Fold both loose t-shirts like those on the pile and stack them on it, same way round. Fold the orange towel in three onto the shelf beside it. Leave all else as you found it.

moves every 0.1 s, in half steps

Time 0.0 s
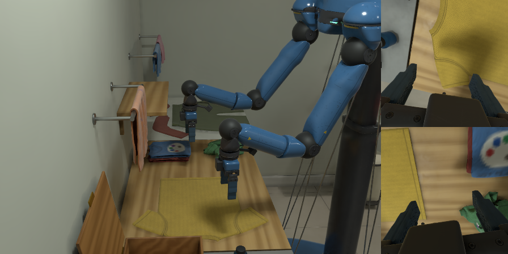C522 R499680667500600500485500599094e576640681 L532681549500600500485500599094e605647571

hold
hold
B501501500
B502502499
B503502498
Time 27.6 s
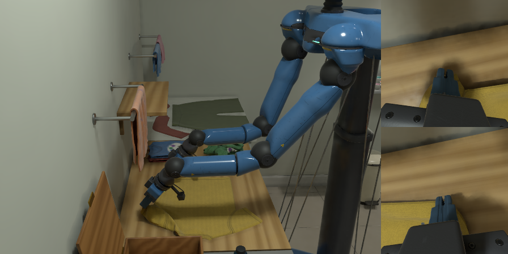C522 R469713635435576498497500600003e583666662 L454709571445581522536500593003e566652562

R507492500499500503500 L524470502501490502500
R510492501 L526470501500490500500
R510492501 L528468500500488500500
R512492500501500502500 L531468500499486503500
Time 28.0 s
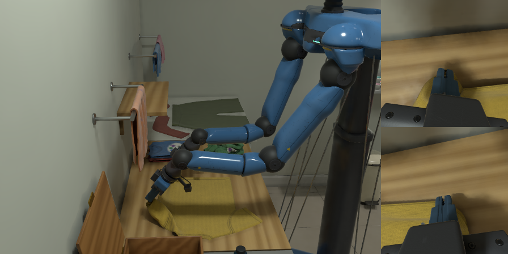C522 R471711635434575498497500600003e585666663 L459703571443580518529499596003e573657563

R513492499 L536470502499484503500
R514492501 L538470501501482502500
R515492502499500503500 L539472500502480503500
R515494502 L542476500500480504500
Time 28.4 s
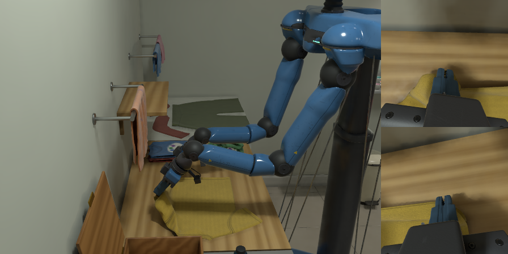C522 R474710635433575498497500600003e589668663 L468695571439579509514499599003e583663565

R517496501 L544484499499480503500
R516498500501500502500 L541492499499478503500
R516500500499500503500 L539504500500478504500
R516504500499500503500 L538514498500480504500
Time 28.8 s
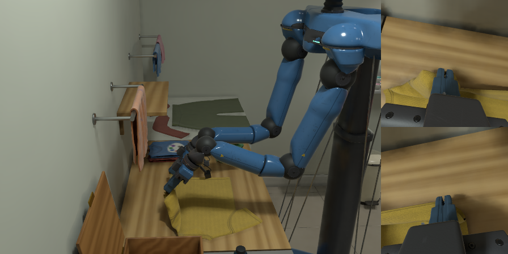C522 R477709636432574498497500600003e593669665 L476693571436577500500500600003e593667567

R514506501500500504500 L537522496500480504500
R514510501 L536526497500480504500
R514510501499500503500 L534528498499480505500
R512508500499500503500 L532528499498480504500
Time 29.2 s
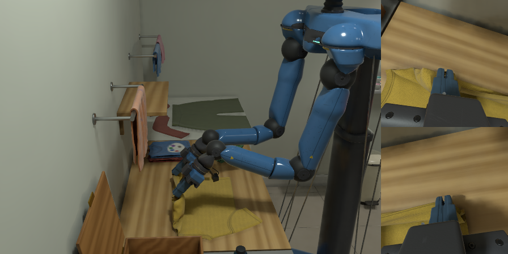C522 R481711636431572498497500600003e596670666 L485698571435575491485499599003e602669567

R510510501 L529530499499480503500
R510510501501500502500 L527532498499482503500
R507510500 L524532497498484504500
R507508500 L522532498498486504500
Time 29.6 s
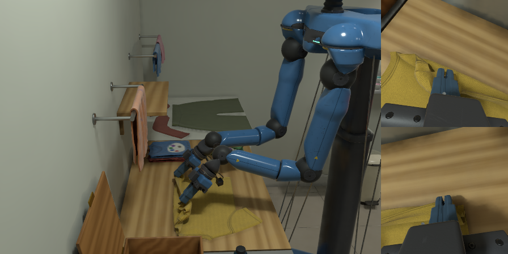C522 R483713636429571498497500600003e599670666 L491706570435573479470500595003e608670567

R507508500 L520530498499488503500
R505508501 L518528499499488503500
R504508500 L515524498499490503500
R504508500499500503500 L511520498501492502500
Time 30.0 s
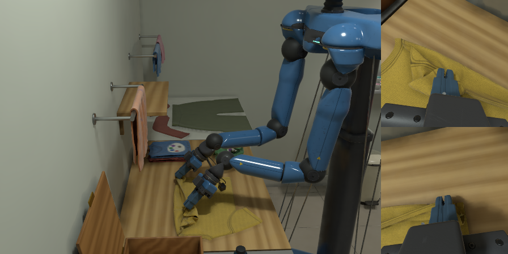C522 R484715636430571498497500600003e600670667 L495712570435571473462500592003e611671567

L504512500
L503504501500498500500
hold
hold
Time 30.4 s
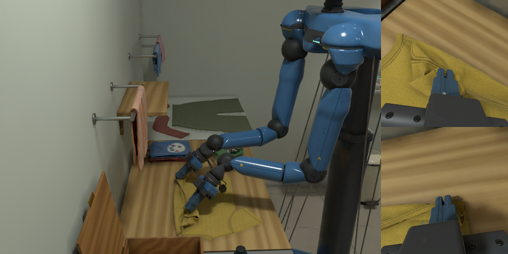C522 R484716636429570498497500600003e600670667 L496714570435571472460500592003e612671567

hold
hold
R500500500500500500532 L500498500500500500537
hold
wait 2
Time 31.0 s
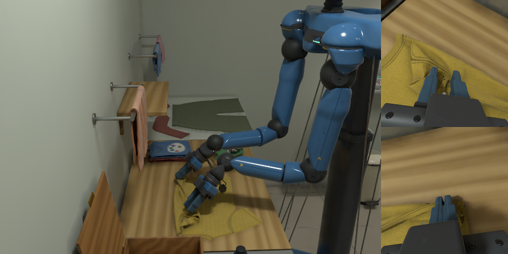C522 R484716636429570498497500600009e600670667 L496713570435571472460500592033e612671567

hold
R500498500
hold
hold
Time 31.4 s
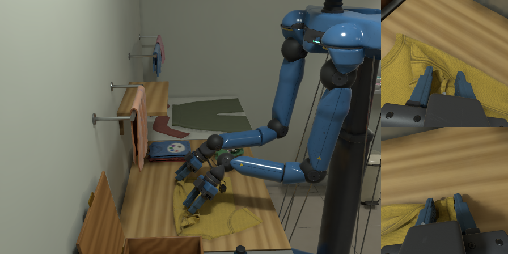C522 R484716636429570498497500600035e600670667 L496713570435571472460500592040e612671567

R504500500 L504500500
R511502503501500497500 L512502500
R518502503 L519502500501500497500
R523502503501500497500 L523502500
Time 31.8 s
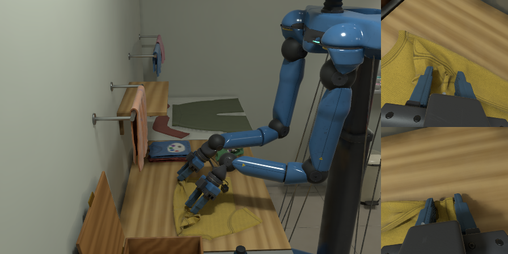C522 R487716636430571498497500600035e602670668 L499714570436572472460500592040e614671567

R529502501500500496500 L529502501501500497500
R532502502500500496500 L533502501
R533498501500500496500 L535502500502498496500
R536498502500500493500 L538500501504498495500
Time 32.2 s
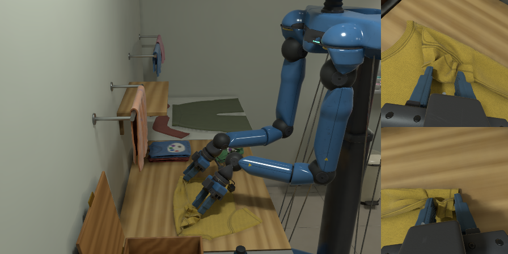C522 R494716637432574498497500600035e607671669 L506714570438574473459500591040e619671565

R539496502499500491500 L540498501503496493500
R542494503501500490500 L543496502503496493500
R542492500501500490500 L545494501504496491500
R544492499500500488500 L544496499504494488500
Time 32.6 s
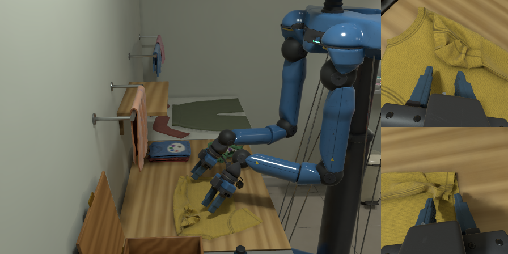C522 R504715637438579498497500600035e612671672 L516713570444578473456500590040e625671564

R543490502501500486500 L542494500506494487500
R543488502501500486500 L542490500506496487500
R542486500501500486500 L540488501506496487500
R540486501501500486500 L538488501507494489500
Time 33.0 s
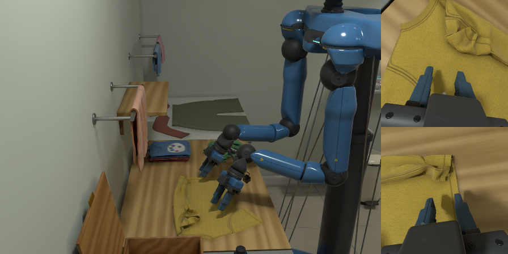C522 R513712637447585498497500600035e615671673 L525711570452584475453500588040e629671562

R539484502501500486500 L538486501507494489500
R539484502500500488500 L535484500506496487500
R535484500500500488500 L531484500506496487500
R531484500500500488500 L528484500505496490500
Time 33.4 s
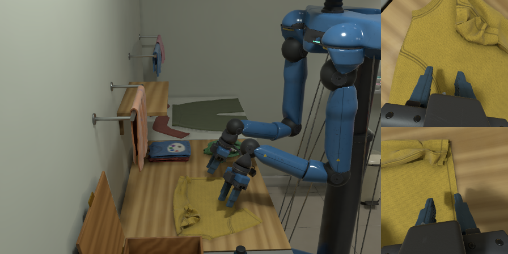C522 R521708638455589498497500600035e617671674 L533708571461589478450499586040e631671562

R529484501501500490500 L525486499505496490500
R526486501501500490500 L522486498504496491500
R522488501500500493500 L518486499503498493500
R517488501501500495500 L514490501503498493500
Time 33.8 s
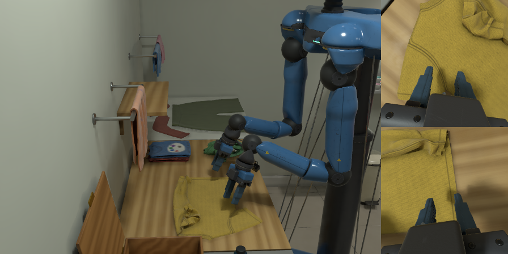C522 R526706638460592499497500600035e618671675 L537705570466592480448500585040e632671562

R514492501500500496500 L510492501
hold
hold
hold
R497500499502494499465 L495500499501504497460
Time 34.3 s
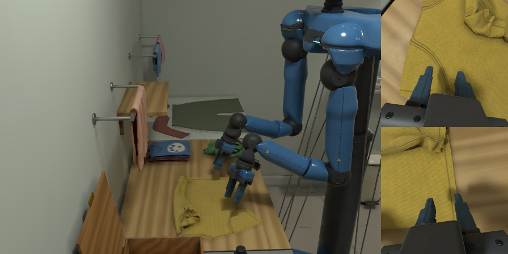C522 R528705638462592499497500600035e619671675 L538704570468593480447500585040e632671562

R495500499503488498500 L490500499500510496500
R493500500503486498500 L487500498498514497500
R491500501504484500500 L486500497498516497500
R490500499506482499500 L484500496498518497500
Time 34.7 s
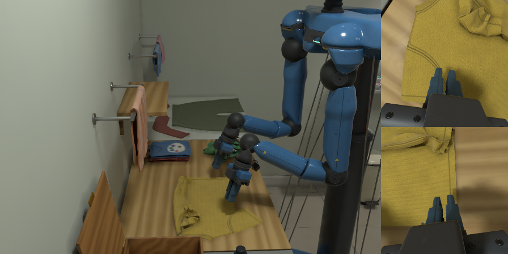C522 R526705638463593497486497599003e617671674 L535704570469593483456502590003e629671563

R490500499506480499500 L482500497498520497500
R487500498506478499500 L482500497498522497500
R486502499507476496500 L480502498499524494500
R486502499507474496500 L477502497499524494500
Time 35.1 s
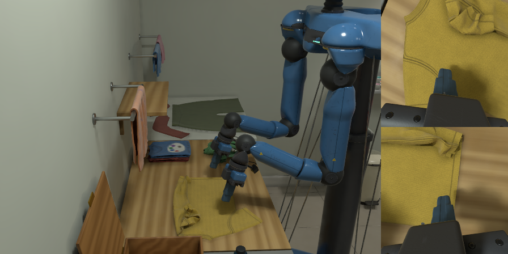C522 R524705638466594496469493595000e614671672 L531705569470594487472505596000e625671564

R483502499508472498500 L475502497497526495500
R483502499508470498500 L475502497496528493500
R483502499508470498500 L473502498496528493500
R481502500510468497500 L472502496498530492500
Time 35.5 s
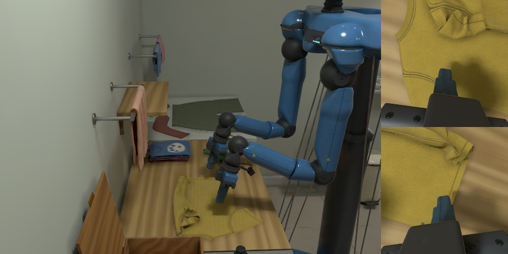C522 R520706637469595494449488585000e609671671 L526705569472596490493508599000e618671565

R478504499510468497500 L470502497499532494500
R477504497510468497500 L470504497497532495500
R478504499510466497500 L470506497496532493500
R477504500510466497500 L468504498498532492500
